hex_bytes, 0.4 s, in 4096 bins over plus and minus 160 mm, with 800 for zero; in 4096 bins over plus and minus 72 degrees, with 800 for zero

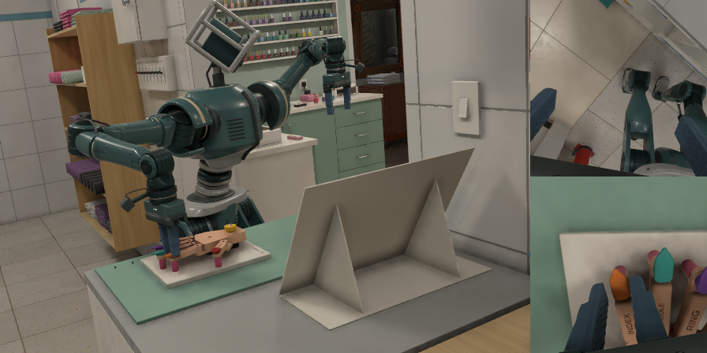R -269 453 1305, 1 100 0, -65 1 76, 22. L 226 250 1997, 0 100 0, -58 0 -81, 110. Base. Camera 529, -2 22 97, 99 11 0

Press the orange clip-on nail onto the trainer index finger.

8007F97A0800800800CD5800800800800800800000800800800
